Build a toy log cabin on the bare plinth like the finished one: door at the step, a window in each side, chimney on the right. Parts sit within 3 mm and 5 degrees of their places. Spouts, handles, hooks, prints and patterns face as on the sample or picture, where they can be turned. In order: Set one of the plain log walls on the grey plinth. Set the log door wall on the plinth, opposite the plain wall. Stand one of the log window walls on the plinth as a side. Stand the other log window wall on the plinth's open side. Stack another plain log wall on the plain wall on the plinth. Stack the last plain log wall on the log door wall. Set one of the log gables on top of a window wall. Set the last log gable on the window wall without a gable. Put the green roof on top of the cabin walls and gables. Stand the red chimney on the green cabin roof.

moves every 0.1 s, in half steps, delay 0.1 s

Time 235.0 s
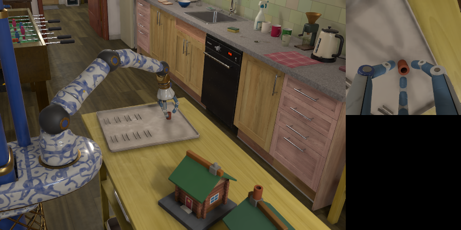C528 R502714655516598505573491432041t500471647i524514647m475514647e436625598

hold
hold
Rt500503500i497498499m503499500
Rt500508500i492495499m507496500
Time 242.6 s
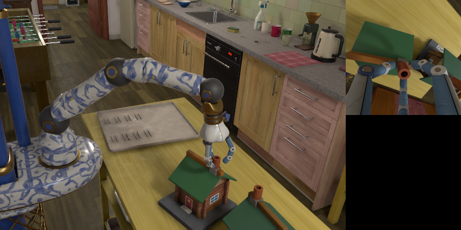C528 R542667484515599498546492411041t500472646i525514647m476514646e459607521

R484458496
R459454491
R435460487t500494500i505503500m495503500
R417470485t500488500i510506500m490506500
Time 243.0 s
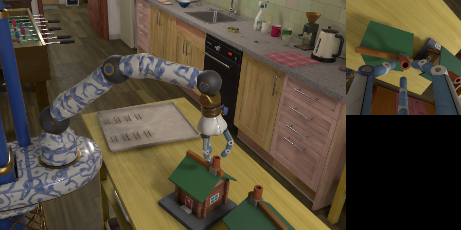C528 R538659483515599498545492411041t500472646i525514647m475514646e456603521

R409480483t500484500i513508500m487508500
R407486483
R408490481
R410490481
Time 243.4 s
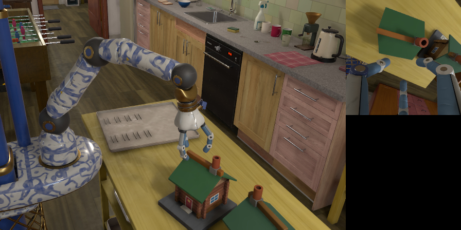C528 R519654479516599498545491411068t500457646i536521647m464521647e440589524

R424490485
R443492489i501500500
R465496492
hold
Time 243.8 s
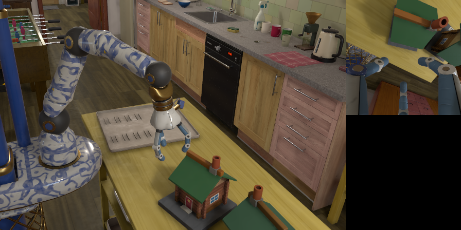C528 R502652476516599498545491411073t500455646i538522647m462522646e427583525

R498500500
R500500500
hold
hold
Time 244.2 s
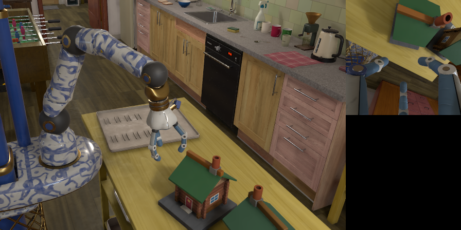C528 R500652476515599498545492411073t500455646i539522647m462522646e425582525

hold
hold
hold
hold
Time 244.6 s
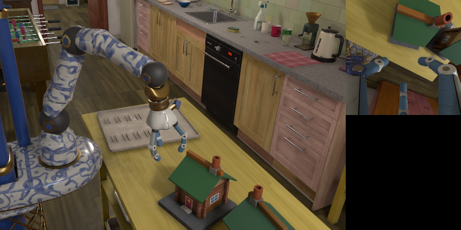C528 R500652476515599498545492411073t500455646i539522647m462522646e425582525

hold
hold
hold
hold
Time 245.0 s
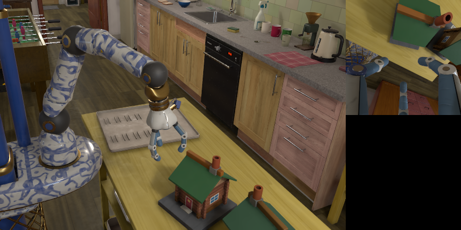C528 R500652476515599498545492411073t500455646i539522647m462522646e425582525

done
